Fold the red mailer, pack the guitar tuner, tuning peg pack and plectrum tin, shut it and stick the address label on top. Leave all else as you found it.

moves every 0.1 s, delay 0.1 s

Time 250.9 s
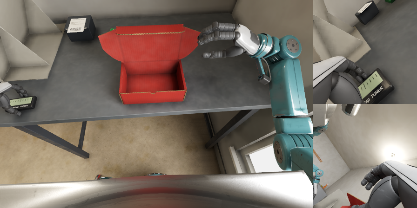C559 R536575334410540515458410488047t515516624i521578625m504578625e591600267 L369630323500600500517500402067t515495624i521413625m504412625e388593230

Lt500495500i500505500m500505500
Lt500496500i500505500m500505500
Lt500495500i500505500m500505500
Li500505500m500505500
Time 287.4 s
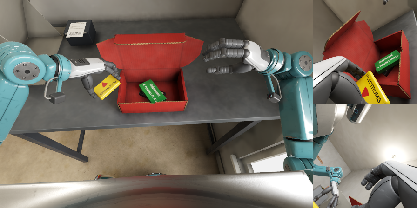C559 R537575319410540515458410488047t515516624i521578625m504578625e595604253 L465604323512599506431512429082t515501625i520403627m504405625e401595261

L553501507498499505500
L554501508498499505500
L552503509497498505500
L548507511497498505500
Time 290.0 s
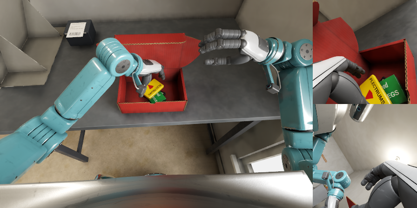C559 R532567325413545519451416477045t515517624i521577625m504577625e594598267 L498611332500600501431501428096t515510624i521396625m504396625e427595277

R478462529516499490500t500504500i500498500 L485479485509513500500t500496501i500501500
R479463528516499490500t500501500m500499500 L483483489510515499500t500492502i500502501m500502500
R483470527516499490500t500504500i500498500m500499500 L483485492510516499500t500497500i500499499m500504500
R488478524516499490500t500500499i501500500 L483485493510516500500t500497500m500505500
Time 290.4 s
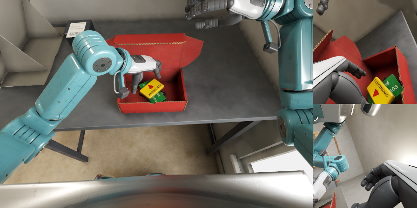C559 R524552338420552529440432458040t515520625i521575625m504575625e590584287 L492603326502599514418510443089t515504625i521402627m504398625e417594275

R497490520516497491500t500499500i500499500m500499500 L483485493510516500500t500499499i500501499m500505500
R507503517516496491500t500499500i500501500 L482486493510516499500t500497500i500503500m500505500
R516517513515495491500t500504500i500497500m500499500 L482486494510516499500t500497500i500504500m500505500
R521526510515494490500t500502500i500498500m500498500 L482486495511516500500t500496500i500504500m500505500
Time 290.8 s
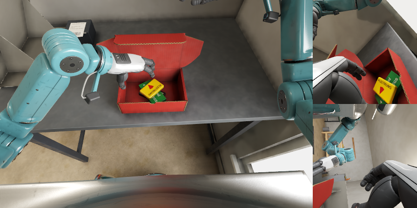C559 R525551347426556538434455439039t515520624i521574625m504574625e589576293 L484595324509595530407519470081t515501625i521404626m504405625e406591271

R526532508514493490500t500503500 L482487497511515500500m500504500
R529535506514492490500t500499500i500499500m500498500 L482488498510515499500t500497500i500503500m500505500
R530537506514492491500t500503500i500498500m500499500 L482488499510516499500t500497500i500503500
R530538506515492491500t500499500i500501500 L482489501510516500500t500497500i500503500m500505500
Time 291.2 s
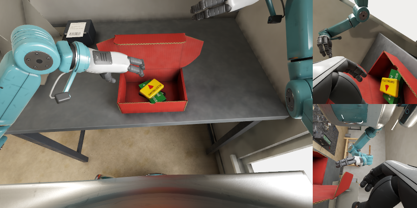C559 R535563350429557542437475427035t515522624i521572625m504572625e593575291 L478590323517590540403522491074t515498625i521408626m504410625e396586266

R529538506515493490500t500504500i500498500m500499500 L481490505510516500500t500497500i500503500
R527535506513493491500t500499500i500499500 L481492510511516499500t500497500i500503500m500505500
R518522504508496494500i500499500 L481493513511516499500t500497500i500503500
L481494514511516500500t500497500i500506500m500505500
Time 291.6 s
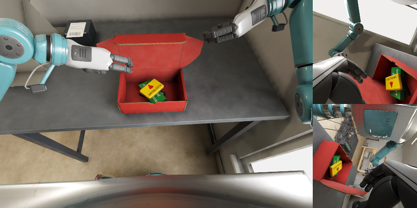C559 R547578352432557546443498418032t515524624i521571625m504571625e597575289 L470586326529583548404523518066t515494625i521412626m504415625e391583264

L481494516511516500500t500497500i501503500
L481495518511516500500t500494500i501504500m500505500
R500500500 L481496520511516500500t500497500i500504500
L481496522511516500500t500495500m500505500
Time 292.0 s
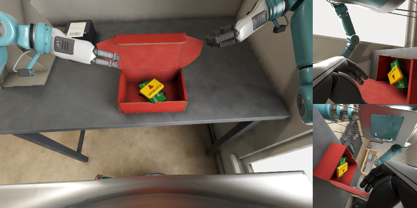C559 R548579353432557546443500418034t515522624i521571625m504571625e597575289 L463583333541575552412519543057t515490625i521416626m504420626e391581268

L481496522511515499500i500504500
L481496522511515499500t500494500i500505500m500505500
L480497522511516500500t500496500i500505500
L480497522511516501500t500496500i500505500m500505500
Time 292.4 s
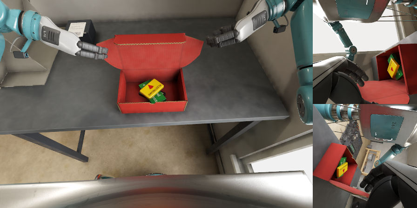C559 R548579353432557546443500418034t515522624i521571625m504571625e597576288 L455581343555565552424511565046t515485625i521422626m504425626e395577275

L481496522511515501500t500496500i500506500
L482496521510514500500t500495500
L489498513506509500500t500495500
Lt500496499i500503499m500501499
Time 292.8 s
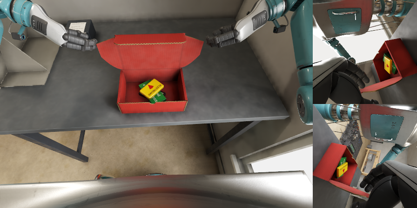C559 R548579353432557546443500418034t515522624i521571625m504571625e597576288 L448579351566557548441501580036t515480625i521428626m504429625e400570284

Lt500498500i500501500m499500500
Lm500499500
hold
hold
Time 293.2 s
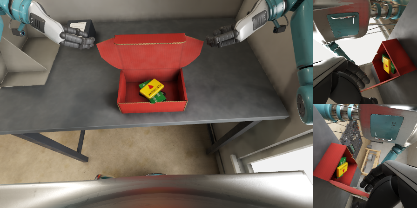C559 R548579353432557546443500418034t515522624i521571625m504571625e597576288 L447579352566558548441500581033t515478625i521429626m504429625e400570284

L499499501
hold
hold
hold
R494508501500498500500t500503500i500499500m500499500 L506508500500501500500t500499500m500501500
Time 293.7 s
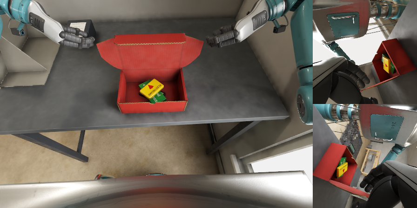C559 R548579353432557546443500418034t515522624i521571625m504571625e597576288 L447579352566558548441500581034t515478625i521429626m504429625e400569284

R489516501500496500500t500507499i500496499m500498499 L511516499500503500500i500501500m499500500
R486520502500495500500t500501500i500499500m499500500 L513521499500503500500m500502500
R487520502500495500500t500504500i500497500m500498500 L513520499500503500500t500498500i500502500m500502500
R487520501500495500500t500499500i500501500m500501500 L513520499500503500500
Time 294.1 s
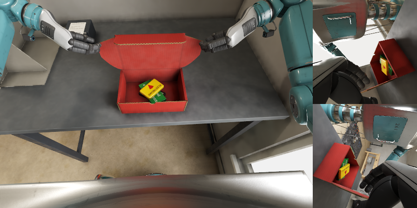C559 R543586353429557542449499414028t515526624i521569625m504570625e593577290 L452587352568557545444500583031t516476625i521430626m504430625e403573285

R488518501500496499500t500504500i500498500m500499500 L512518499500503500500
R492512501t500498500i500501500 L508512499
R497504501501499500500
hold
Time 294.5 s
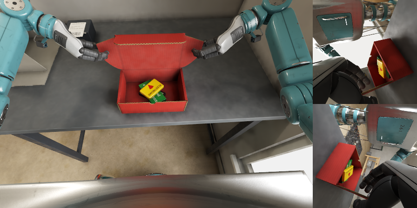C559 R539592353428557539452500412028t515526624i521568625m504569625e590578291 L456592351569557544447500585029t516475625i521431626m504431625e405575285

R500499500500500500500t500502500i500498500m500498500 Lt499497500i500504500m500503500
R500500500t500504500i500496500m500496500 Lt499494500i500506500m500505500
Rm500496500 Li500506500m500505500
Rt500504500i500496500m500496500 Lt500494500i500507500m500505500
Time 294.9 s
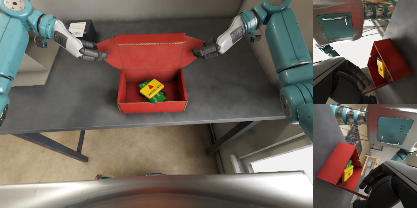C559 R539592353428557539452500412022t515528624i521565625m504566625e590578291 L456592351569557544447500585020t515471625i521436626m504435625e405575285

Rt500504500i500496500m500496500 Lt500495500i500507500m500505500
Ri500496500m500496500 Lt500495500i500507500m500505500
Rt500503500i500496500m500496500 Lt500495500i500507500m500505500
Rt500503500i500496500m500496500 Lt500494500i500507500m500501500
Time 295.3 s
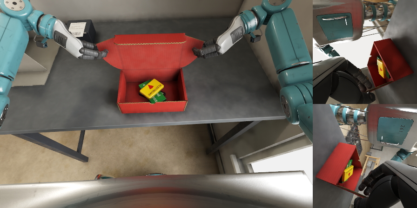C559 R539592353428557539452500412014t515532624i521561625m504561625e590578291 L456592351569557544447500585008t515465625i521444626m504440626e405575285

Rt500504500i500496500m500496500 Lt500494499
Ri500496500m500495500 Lt501493497i500505497m500503498
Rt500504500i500496500m500495500 Lt502487494i499510495m500506497
Rt500499500i500495500m500501500 Lt502481492i499514493m500508496
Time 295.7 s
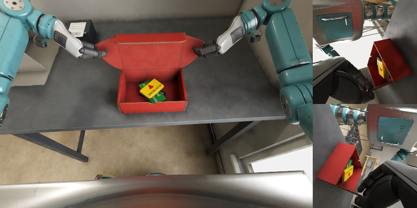C559 R539592353428557539452500412007t515535625i521556625m504558626e590578291 L456592351569557544447500585003t515462624i521447626m504441625e405575285

Ri500495500m500501499 Lt502483493m500507497
Rt500501500m500498499 Lt502484494
Rt501509498i499497498m500495499
Rt501516495i499493496m500493498 Li497512495
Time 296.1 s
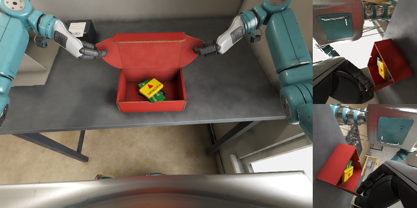C559 R539592353428557539452500412004t515535625i521552625m504557625e590578291 L456592351569557543447500585001t515461623i523448625m504442624e405575285

R500500499500501500500t502521492i499490495m501492497 L500500500500499500500
R499500494500507500500t502518493 L502500494500493500500
R498500488500514500500 L504500487501486500500
R496500484500518500500e520523470 L505500482501482500500
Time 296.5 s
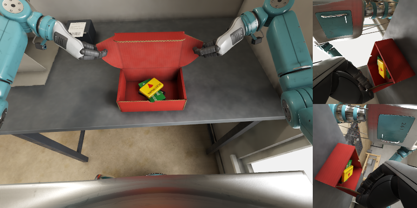C559 R539592351432558546444500417000t515538624i521551624m505556625e593582286 L456592349565557550439500579000t515461624i520448625m504443624e402579279

R495500484500518500500m500492496 L506499483500481500500
R493500486500518500500 L509499486500481500500
R491500487500518501500 L510500488500482500500
R490500488500518501500 L511500488500482499500
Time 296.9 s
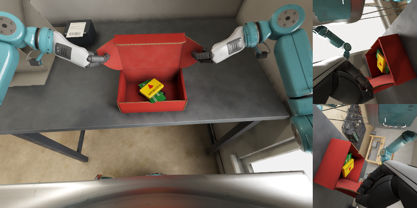C559 R537591346447558562424500435000t516538624i521551624m505555625e600590274 L458592343548558566419499559000t515461624i520448625m504444624e395585266

R490500488500518500500 L512499489500482499500t502483493m501503499
R488500490500518500500 L514500490500482500500
R485500491500518501500 L516500492500482500500
R484500491500518501500 L517500493500482500500
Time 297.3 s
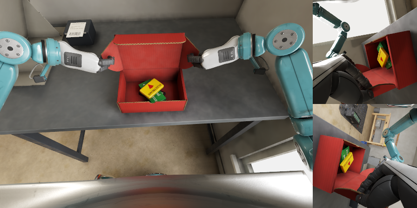C559 R533591342465558574410500457000t516539624i521551624m505554624e601595265 L463591340529558576406499535000t515460623i520448625m505445624e393589259

R483501492500518500500 L518500494500483500500
R481501495500518500500 L519500496500483500500
R480501497500518500500 L520501498500482500500t501485494i499514494m500501500
R479501499500518500500t501516494m500496498 L521501501500481500500
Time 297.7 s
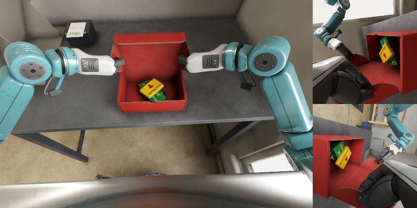C559 R526591340486557581401500483000t516539623i521552625m505553624e594600263 L470591338508558581401500510000t515460623i520447626m505446623e399594258

R477501501500518500500 L523500503500482500500
R476501506500518500500 L524500508500482500500
R476501509500517500500i499488495m500497499 L523500511500483500500
R484501507500510500500 L515500508500489500500
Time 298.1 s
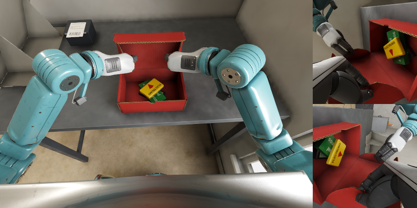C559 R518591342507557582400499509000t517540623i521553625m504552624e579606264 L478591340487557581401500484000t515460623i518446626m505446624e415602262

R495502503 L506500503500498501500t501486495i502515493m500502499
R506502499499494499500t499514495i499486494e510498499 L495500498500507501500
R515502497499487499500e526494498 L486501495500513501500
R520502496499484499500 L481502494499515501500t497486494
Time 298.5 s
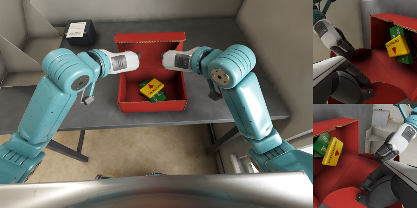C559 R519591341503557582400499504000t517540623i521554625m504552624e581605264 L477591340491556582401500489000t518460623i524447626m505447623e412600262

R521502497500484499500 L480503494499516501500
R521502498500484499500 L480503495499516500500
R520502498499486499500t499511496i499490496m500498499 L480502496499514500500t498489496i497510495
R514501499499491500500t500504499i500497499m500499500 L487501498499509501500t500496499i499503499m500501500
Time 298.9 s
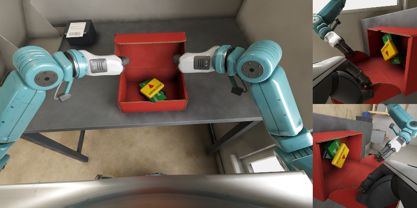C559 R527591339486557581402500482000t516540624i521552625m504553624e596600262 L469591338509557582401501511000t517460623i524448625m505447623e396593258

Rt501500500i500501500m500501500 Lt501500500i500499500m500499500
R501500501500499500500t501499500i500502500 Lt501501500i501498500
Rt500499499i500503500m500502499 L500501500500500500500t501501500i501498500m500498500
R500500500t500498499i500503500m500502500 Lt500502500i501497500m500497500
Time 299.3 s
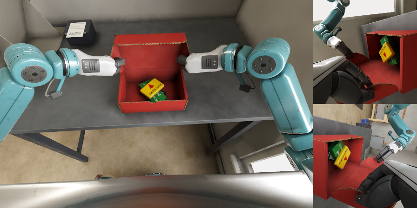C559 R528591339483557580402500479002t517537624i521554625m504554624e597599262 L468591338511557581401500514002t517463624i524446625m505445623e395591257

Rt500494500i500508500m500507500 L500500500t500506500i500493500m500494500
Rt499488500i500511500m500511501 Lt499511500i499488500m500491501
Rt499489501m500510501 Lm500491501
Rt499493501 Lt499506500i498494500m499494501
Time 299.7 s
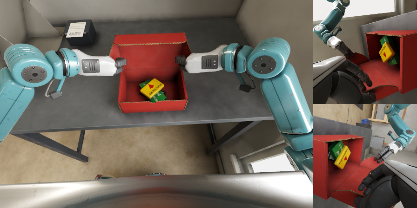C559 R528591339483557580402500479022t516527624i522565625m504564625e597599262 L468591337511557581401500514020t516472624i523435625m505437624e395591257

Rt499498500 Li498498500m499497501
Rm500501500 Lt499501501
R501500499t500499500i500502500m500502500 L499500498500501500500t499502501i499498501m500497501
R506500490500496500500m500502500 L495500490500504500500i499498500
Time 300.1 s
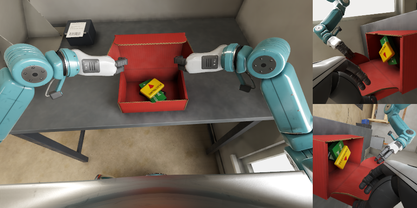C559 R528591339483557580402500479027t515525624i522567625m504567625e597599262 L468591337512557581401500514026t515475624i522433625m504433625e394591257

R512500481500492500500t500497500i500503500m500503500 L490500480500507500500t500503500i500497500m500497500
R516500477500491500500t500498500 L487500475500509500500t500501500m500498500e479489478
R514500478500491500500t500499500 L487500476500509500500
R509500486t500501500 L492500486500506500500
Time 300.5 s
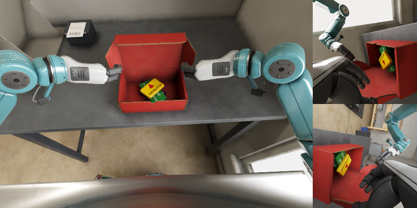C559 R533591331473557577405500467032t515523624i522570625m504569625e606596255 L463591328521557579403500526031t515477625i521430625m504430625e386587249

R503500495500498500500
hold
hold
R508491502493503502500t500498500i499502500m500502500 L492492500493497497500t500501500i500498500m500498500
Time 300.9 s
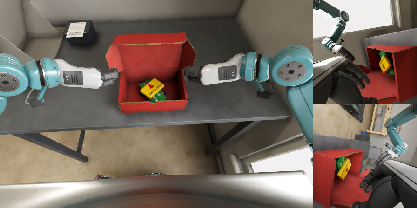C559 R534591329472557577406500466031t515524624i522570625m504570625e607595254 L463591327523557579404500528031t515476625i521430625m504430625e385586248

R517483503485505505500t500497500i499503500m500503500e505491512 L484485501487495494500t500502500
R521479504482507506500i500503500m500503500e506488514 L480481502484494493500t500503500i500497500m500497500
R521480503482507506500t500497500i500503500m500503500 L481481501484493493500
R521480503482507506500t500497500i500503500m500503500 L481481501484493493500t500503500i500497500m500497500
